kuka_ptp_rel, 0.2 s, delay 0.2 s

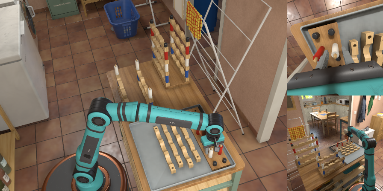R joints 4 15 85 0 79 -113, 812 -54 916, 0 0 -100, -95 -32 0, 42. Base. Camera 610 -987 2300, -9 70 -71, 100 4 -8

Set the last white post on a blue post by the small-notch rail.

PTP_REL {A1 -0.04, A2 0.01, A3 0.06, A4 0.00, A5 0.01, A6 0.04}
GRIP(1.7)
